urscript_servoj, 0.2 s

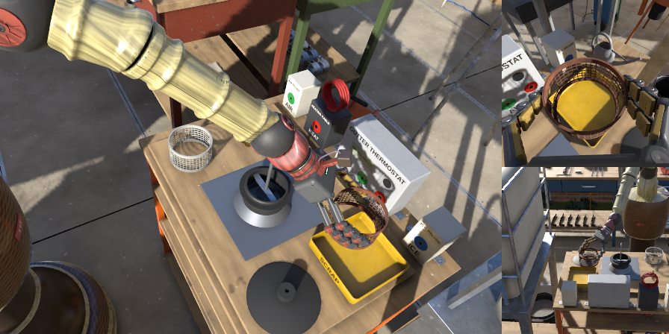R joints 5 33 56 41 -92 18 -74, 913 -171 927, 69 -38 -61, -48 -88 1, 114. Torso joints 258. Camera 527 -495 1580, 22 59 -78, 97 -24 10
servoj([0.0954, 0.5753, 0.9798, 0.7212, -1.6066, 0.3203, -1.2868])
rq_move(34)
set_torso([0.258])

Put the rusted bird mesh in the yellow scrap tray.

servoj([0.1254, 0.7288, 0.9270, 0.6121, -1.6247, 0.3012, -1.2784])
rq_move(45)
